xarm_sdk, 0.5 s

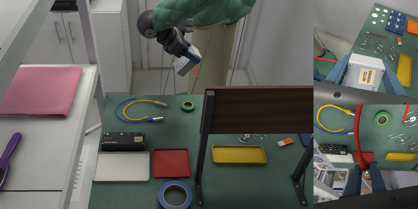R 469 315 260, 39 40 -83, -86 48 -17, 18. L 473 409 300, -66 35 -66, 50 87 -4, 60. Camera 1157 1017 924, -46 -55 -69, -76 65 -1
right.set_servo_cartesian([468.9, 314.5, 260.4, -168.3, 32.0, -113.0])
right.set_gripper_position(136)
left.set_servo_cartesian([473.3, 409.0, 299.6, -176.4, -48.4, 147.5])
left.set_gripper_position(462)

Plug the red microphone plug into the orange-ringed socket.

right.set_servo_cartesian([472.1, 319.7, 260.2, -168.4, 32.1, -113.1])
right.set_gripper_position(3)
left.set_servo_cartesian([473.3, 409.1, 300.0, -176.4, -48.3, 147.5])
left.set_gripper_position(384)
